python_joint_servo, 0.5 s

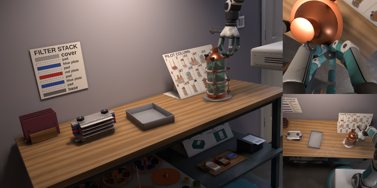R joints 10 16 121 12 41 93, 512 -43 252, 7 13 -99, -37 -92 -14, 19, tips 0 -18 145, 15 -11 145, 14 10 145, -4 17 144, -17 -1 145. Torso joints 797. Base. Camera -537 1117 515, 84 -47 -28, -51 -85 -12
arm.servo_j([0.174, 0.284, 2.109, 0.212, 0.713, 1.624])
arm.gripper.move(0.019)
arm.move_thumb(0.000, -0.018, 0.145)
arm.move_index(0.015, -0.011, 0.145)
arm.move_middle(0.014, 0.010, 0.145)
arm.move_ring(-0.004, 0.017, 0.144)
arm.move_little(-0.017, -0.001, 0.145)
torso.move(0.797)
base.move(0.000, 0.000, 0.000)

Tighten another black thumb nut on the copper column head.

arm.servo_j([0.173, 0.282, 2.107, 0.209, 0.715, 2.001])
arm.gripper.move(0.005)
arm.move_thumb(0.000, 0.004, 0.130)
arm.move_index(-0.010, 0.013, 0.123)
arm.move_middle(-0.013, -0.008, 0.122)
arm.move_ring(0.000, -0.014, 0.124)
arm.move_little(0.016, -0.009, 0.124)
